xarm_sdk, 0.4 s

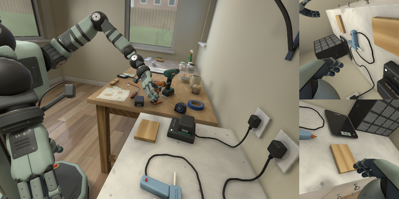R 507 -274 139, 12 23 -97, 63 -77 -11, 81, tips 13 -23 97, 18 101 97, 4 102 98, -10 102 95. L 642 148 158, 84 -2 -55, 3 100 2, 81, tips 12 26 94, 17 -105 94, 3 -106 95, -10 -106 92. Camera 691 -425 416, -14 89 -44, 97 20 10
right.set_servo_cartesian([507.3, -274.4, 139.2, -173.5, -13.6, 37.5])
right.set_gripper_position(850)
right.move_thumb(12.9, -22.6, 96.5)
right.move_index(17.6, 101.2, 96.9)
right.move_middle(3.7, 101.8, 97.5)
right.move_ring(-10.0, 102.0, 94.6)
left.set_servo_cartesian([641.7, 148.4, 157.8, 177.9, 56.7, 176.4])
left.set_gripper_position(850)
left.move_thumb(12.4, 26.3, 93.8)
left.move_index(17.4, -104.8, 93.7)
left.move_middle(3.2, -105.6, 94.9)
left.move_ring(-10.2, -105.9, 91.5)

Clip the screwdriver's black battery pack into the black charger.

finish()
